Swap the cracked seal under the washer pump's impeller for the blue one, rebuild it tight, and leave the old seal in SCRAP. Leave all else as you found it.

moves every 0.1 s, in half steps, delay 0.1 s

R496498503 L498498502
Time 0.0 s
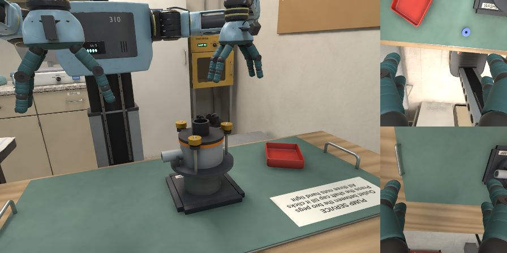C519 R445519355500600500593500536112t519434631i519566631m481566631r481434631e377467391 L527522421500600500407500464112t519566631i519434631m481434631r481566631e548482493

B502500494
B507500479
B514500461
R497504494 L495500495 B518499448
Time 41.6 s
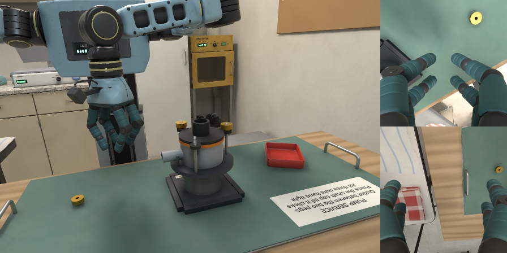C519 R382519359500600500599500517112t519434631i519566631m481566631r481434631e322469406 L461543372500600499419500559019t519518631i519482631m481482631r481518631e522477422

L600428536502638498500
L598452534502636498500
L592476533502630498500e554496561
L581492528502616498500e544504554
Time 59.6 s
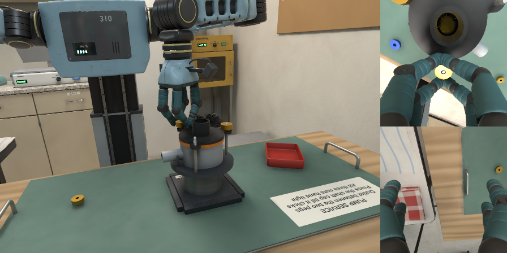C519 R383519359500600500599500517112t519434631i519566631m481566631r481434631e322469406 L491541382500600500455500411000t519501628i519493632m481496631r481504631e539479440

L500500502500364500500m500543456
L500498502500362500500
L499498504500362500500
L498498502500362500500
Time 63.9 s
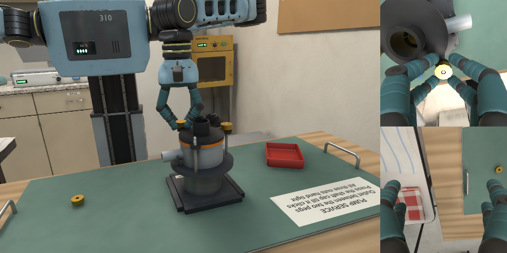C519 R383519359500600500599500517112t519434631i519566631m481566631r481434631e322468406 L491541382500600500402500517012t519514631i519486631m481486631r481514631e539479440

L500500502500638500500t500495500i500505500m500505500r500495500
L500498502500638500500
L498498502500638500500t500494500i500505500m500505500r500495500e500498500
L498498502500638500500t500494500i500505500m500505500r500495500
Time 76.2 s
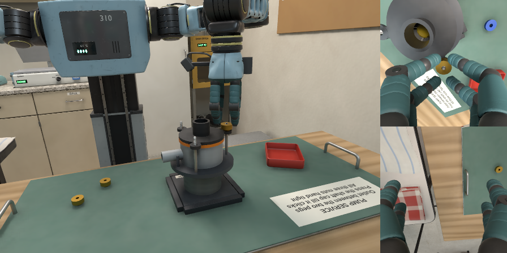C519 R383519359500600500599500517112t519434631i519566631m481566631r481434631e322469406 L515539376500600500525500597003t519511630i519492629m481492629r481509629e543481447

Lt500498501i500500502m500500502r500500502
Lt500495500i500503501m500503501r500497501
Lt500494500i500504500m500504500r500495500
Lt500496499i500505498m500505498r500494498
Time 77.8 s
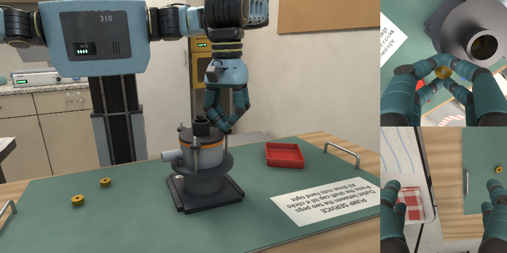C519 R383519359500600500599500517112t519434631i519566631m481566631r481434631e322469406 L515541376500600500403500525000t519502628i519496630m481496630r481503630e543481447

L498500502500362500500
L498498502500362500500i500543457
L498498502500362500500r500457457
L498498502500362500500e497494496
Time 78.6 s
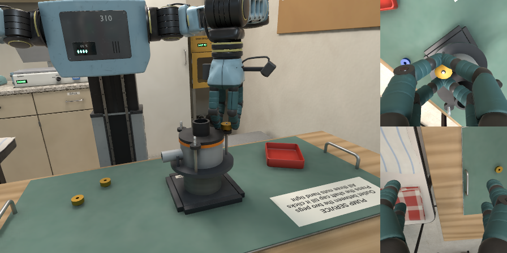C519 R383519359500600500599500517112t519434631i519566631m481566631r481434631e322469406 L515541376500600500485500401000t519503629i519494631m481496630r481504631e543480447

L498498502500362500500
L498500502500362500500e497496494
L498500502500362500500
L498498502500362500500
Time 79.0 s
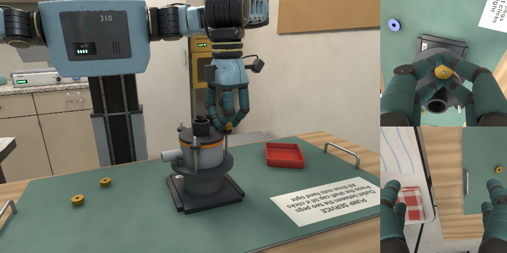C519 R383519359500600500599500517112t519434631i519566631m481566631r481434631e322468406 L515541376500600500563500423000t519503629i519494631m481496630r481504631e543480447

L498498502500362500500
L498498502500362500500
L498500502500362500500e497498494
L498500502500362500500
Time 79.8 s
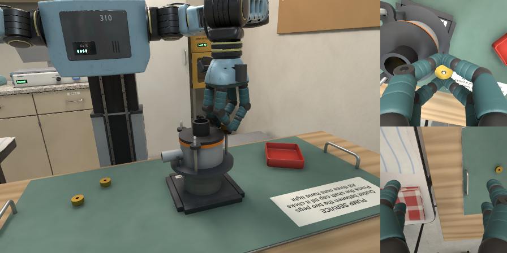C519 R383519359500600500599500517112t519434631i519566631m481566631r481434631e322468406 L515541376500600500578500562000t519503629i519494631m481496630r481504631e543480447

Lt499510502i500494499m500493500r500507500
Lt499510503i500491500m500491501r500510501
hold
Lt500504501r500507501
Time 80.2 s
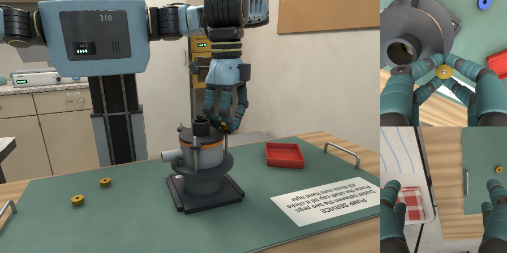C519 R383519359500600500599500517112t519434631i519566631m481566631r481434631e322468406 L515541376500600500564500577006t518512631i519489630m481489631r481510631e543480447

L500500502r500503500
Lr500501500
hold
Li500498501
hold
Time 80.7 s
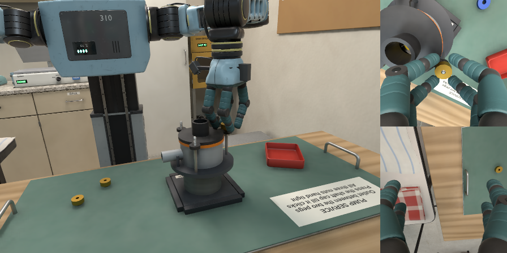C519 R383519359500600500599500517112t519434631i519566631m481566631r481434631e322468406 L515541376500600500564500576011t519514631i519487631m481486631r481514631e543480447

Li500497501
hold
L498500502500506500500
L498498502500546500500e497492496
L498498502500590500500
L498498502500622500500
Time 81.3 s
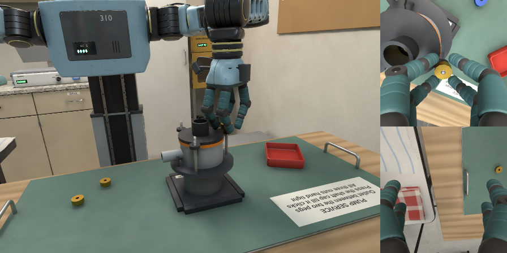C519 R383519359500600500599500517112t519434631i519566631m481566631r481434631e322469406 L515541376500600500580500560013t519514631i519485631m481486631r481514631e543479447

L498500502500634498500i500501500
L498500502500636498500
L498498502500638500500
L500498502500638500500
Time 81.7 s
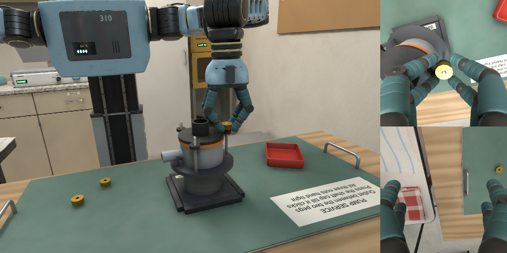C519 R383519359500600500599500517112t519434631i519566631m481566631r481434631e322469406 L515541376500600500598500482012t519514631i519486631m481486631r481514631e543480447

L500500502500638500500e497496496
L498500502500638500500
L498498502500638500500
L498498502500638500500
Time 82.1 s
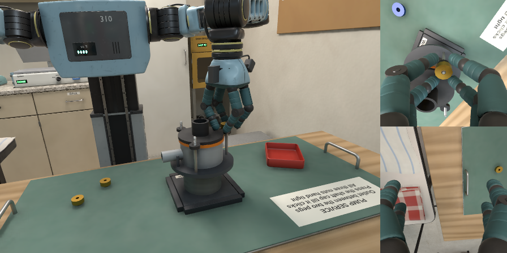C519 R383519359500600500599500517112t519434631i519566631m481566631r481434631e322469406 L515541376500600500553500415012t519514631i519486631m481486631r481514631e543480447

L500498502498638500500
L500498502498638500500
L500498502500638500500e500500500
L498500502500638498500
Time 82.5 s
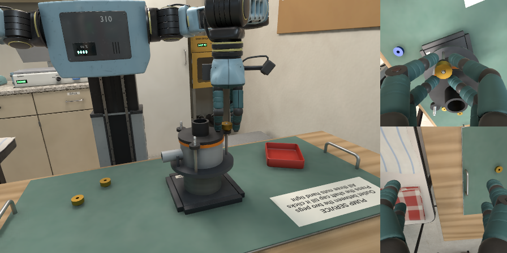C519 R383519359500600500599500517112t519434631i519566631m481566631r481434631e322469406 L515541376499600500472500404012t519514631i519486631m481486631r481514631e543480447

L498500502500636498500
L498500502500636500500
L498498502500638500500e497496496
L498498502500638500500
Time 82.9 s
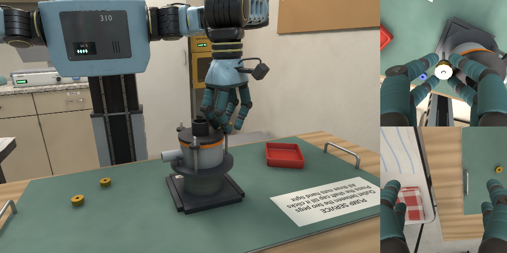C519 R383519359500600500599500517112t519434631i519566631m481566631r481434631e322469406 L515541376500600501410500456012t519514631i519486631m481486631r481514631e543481447

L498498502498638500500
L498498502500638500500
L500500502500638500500t500495500i500506500m500505500r500495500
L500500502500638500500
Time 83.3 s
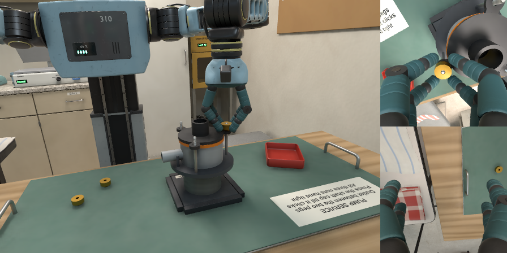C519 R383519359500600500599500517112t519434631i519566631m481566631r481434631e322469406 L515541376500600500404500527011t519513631i519486631m481486631r481514631e543480447

L498500502500638500500t500496500i500506500m500506500r500495500e497498494
L498498502500638500500t500495500i500506500m500506500r500495500
L498498502500638500500t500495500i500505500m500506500r500495500
L500498502500636500500t500499500i500502499m500502499r500498499
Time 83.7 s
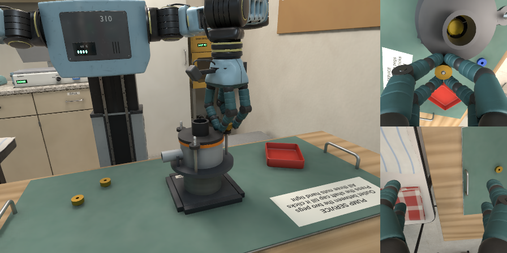C519 R383519359500600500599500517112t519434631i519566631m481566631r481434631e322469406 L515541376500600500455500589000t519508631i519493632m481493631r481508631e543481447

L500498502500630500500t500491496i500516492m500515493r500485493
L498498502500592500500t500495497i500510495m500508496r500491496
L498498502500540500500t500484491i500526485m500524486r500475486
L498498502500468500500t500473481i500540467m500538468r500461468
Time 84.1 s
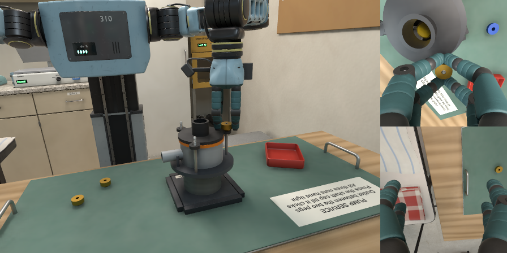C519 R383519359500600500599500517112t519434631i519566631m481566631r481434631e322469406 L515541376500600500523500597000t519506630i519495631m481495631r481506631e543481447

L498498502500412500500t500473482e497496494
L498498502500378500500t500475483i500538469m500537470r500463470
L498498502500366500500t500474482i500539465m500538466r500462467
L498498502500362500500t500472479i500542459m500541460r500460461
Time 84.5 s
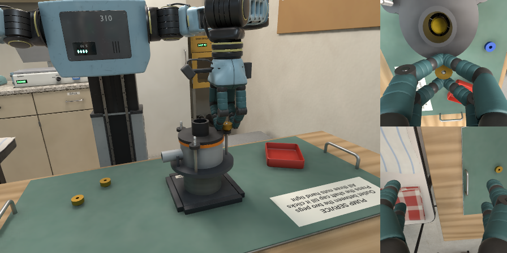C519 R383519359500600500599500517112t519434631i519566631m481566631r481434631e322469406 L515541376500600501473499596000t519503629i519496631m481497630r481503630e543481447

L498498502500362500500t500471477i500544455m500542457r500458458e497492496
L498498502500362500500
L498498502500362498500t499471478
L498498502500362498500
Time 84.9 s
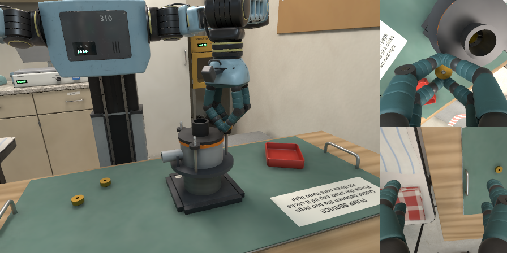C519 R383519359500600500599500517112t519434631i519566631m481566631r481434631e322469406 L515541376500600501406499535000t519503628i519495631m481496630r481504630e543480447

L498498502500362500500
L498498502498362500500t500471478
L498498502498362500500
L498498502500362500500e497494496
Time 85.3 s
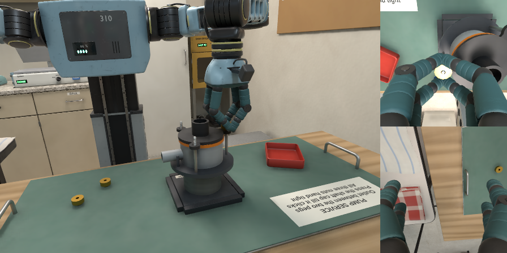C519 R383519359500600500599500517112t519434631i519566631m481566631r481434631e322469406 L515541376500600500411500454000t519503628i519495632m481495631r481504630e543481447

L500498502500362500500
L500498502500362500500
L498498502500362500500
L498498502500362500500
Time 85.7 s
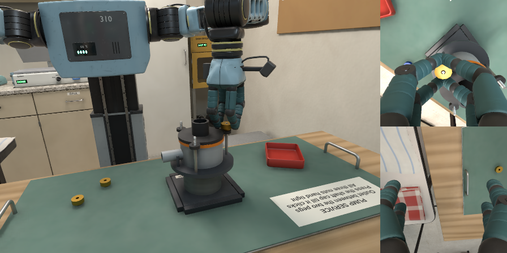C519 R382519359500600500599500517112t519434631i519566631m481566631r481434631e322469406 L515541376500600500475500403000t519503628i519495632m481495631r481504630e543480447

L498500502500362500500
L498500502500362500500e497494494
L498498502500362500500
L498498502500362500500
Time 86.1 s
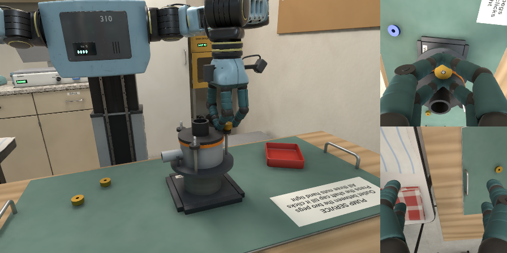C519 R383519359500600500599500517112t519434631i519566631m481566631r481434631e322469406 L515541376500600500555500416000t519503628i519495632m481495631r481504630e543479447

L498498502500362500500
L498498502500362500500
L498498502500362500500
L498498502500362500500e497494496
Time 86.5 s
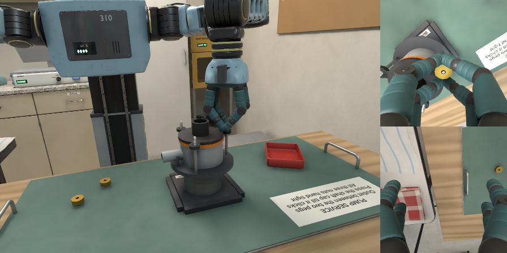C519 R383519359500600500599500517112t519434631i519566631m481566631r481434631e322469406 L515541376500600500599500484000t519503628i519495632m481496630r481503630e543480447

L498498502500362500500
L498498502500362500500
L498498502500370500500i500545455m500543457r500459459
L498498502500408500500t500479486i500537469m500535471r500467473
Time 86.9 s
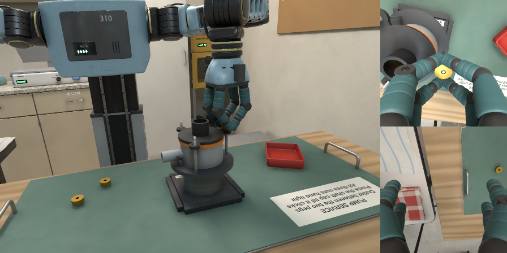C519 R383519359500600500599500517112t519434631i519566631m481566631r481434631e322469406 L515541376500600500578499562000t519503628i519495632m481496631r481503630e543479447

Lt500496497i500514490m500512491r500489492
Lt500510502i500494498m500493499r500508500
Lt499510503i500491500m500491501r500511502
Lt499508502
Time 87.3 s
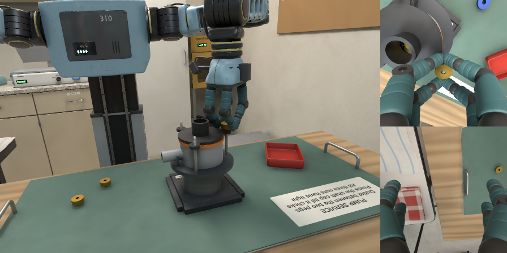C519 R383519359500600500599500517112t519434631i519566631m481566631r481434631e322469406 L515541376500600501564499577003t519510630i519491630m481491630r481507629e543479447

Lm500494501r500508502
Lr500504501
Li500499500r500502500
Li500499500
hold
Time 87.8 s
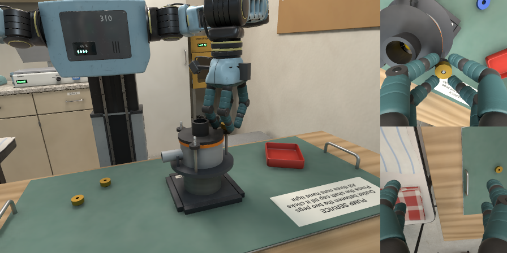C519 R383519359500600500599500517112t519434631i519566631m481566631r481434631e322469406 L515541376500600501564499577011t518514631i519486631m481486631r481515631e543479447

Li500499500
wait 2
L498500502498546500500
L498500502500592500500i500498500
L498500502500626500500e500500500
L500498502500634500500i500499500
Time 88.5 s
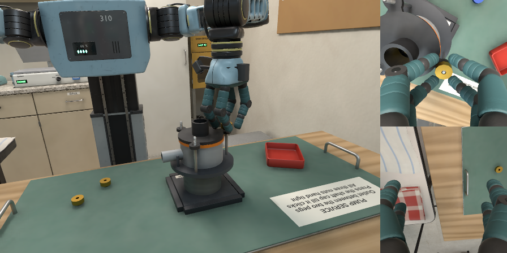C519 R383519359500600500599500517112t519434631i519566631m481566631r481434631e322469406 L515541376500600500586500552012t518514631i519485631m481486631r481515631e543480447

L500498502500638500500i500501500
L500498502500638500500
L498500502500638500500e497496496
L498500502500638500500
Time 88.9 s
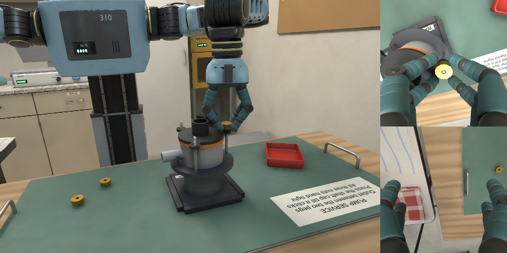C519 R383519359500600500599500517112t519434631i519566631m481566631r481434631e322468406 L515541376500600500596500472012t518514631i519486631m481486631r481515631e543480447

L498498502500638498500
L498498502498638498500
L498498502500638500500
L500498502500638500500
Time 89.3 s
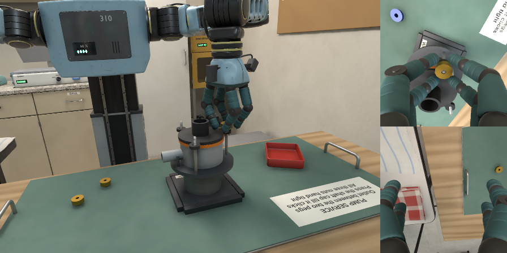C519 R383519359500600500599500517112t519434631i519566631m481566631r481434631e322469406 L515541376500600500543500410012t518514631i519486631m481486631r481515631e543480447

L500498502500636500500
L500500502500636500500e500500500
L498500502500638500500
L498500502500638500500
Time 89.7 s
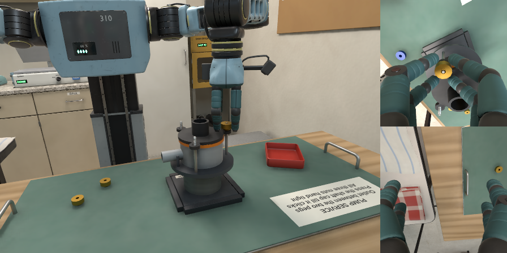C519 R383519359500600500599500517112t519434631i519566631m481566631r481434631e322468406 L515541376500600500463500407012t518514631i519486631m481486631r481515631e543480447

L498498502498638500500
L499500504500638500500
L498498502500638500500e497496496
L498498502500638500500
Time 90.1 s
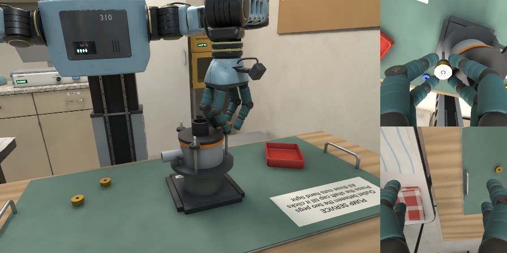C519 R383519359500600500599500517112t519434631i519566631m481566631r481434631e322468406 L515541376500600500406500465012t518514631i519486631m481486631r481514631e543481447

L500498502498638500500
L500498502498638500500t500496500i500505500m500504500r500496500
L500500502500636500500
L498500502500636498500t500496500i500505500m500504500r500496500
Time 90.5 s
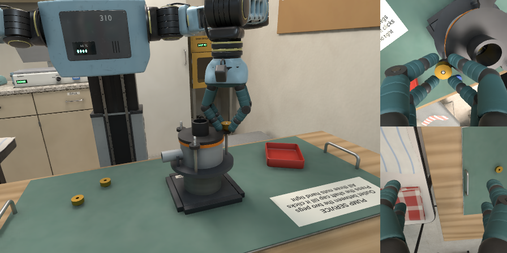C519 R383519359500600500599500517112t519434631i519566631m481566631r481434631e322468406 L515541376500600500411500546008t518512631i519488631m481487631r481513631e543481447

L498500502500638500500t500496500i500505500m500504500r500496500e497500494
L498498502500638500500t500496500i500505500m500504500r500496500
L500498502500638500500t500496500i500505500m500504500r500496500
L500498502500630500500t500496500m500504500r500495500
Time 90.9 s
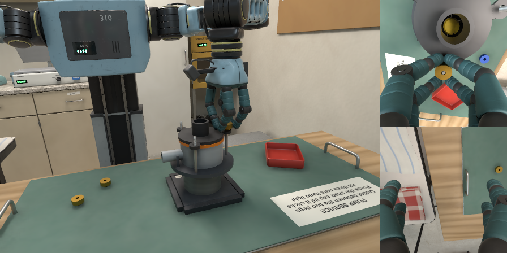C519 R383519359500600500599500517112t519434631i519566631m481566631r481434631e322468406 L515541376500600500475500597000t518507631i519493631m481492631r481509631e543481447

L498498502500592500500t500493497i500511495m500510496r500489496
L498498502500540500500t500480488i500531479m500529481r500471481
L498498502500468500500t500469477i500544460m500542463r500458462e497492496
L498498502500412500500t500473481i500540467m500537469r500462468
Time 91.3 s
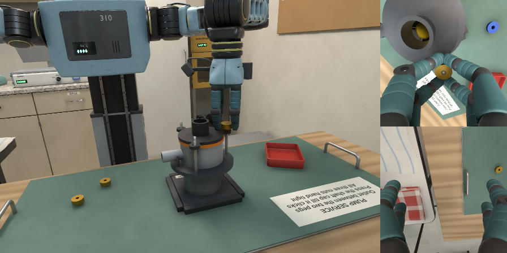C519 R383519359500600500599500517112t519434631i519566631m481566631r481434631e322469406 L515541376500600500522500598000t518504630i519495631m481495630r481505631e543481447

L498498502500376500500t500476485i500536472m500534474r500466474
L498498502500366500500t500474482i500540466m500537469r500462468
L498498502500362500500t500471479i500543461m500540464r500459463
L498498502500362500500t500469476i500545455m500542458r500457458
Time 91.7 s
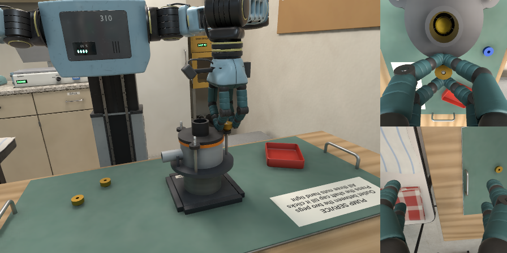C519 R383519359500600500599500517112t519434631i519566631m481566631r481434631e322469406 L515541376500600500453500588000t518504630i519495631m481496630r481505630e543481447

L498498502500362500500e497498494
L498498502500362500500
L498498502500362500500
L500498502500362500500
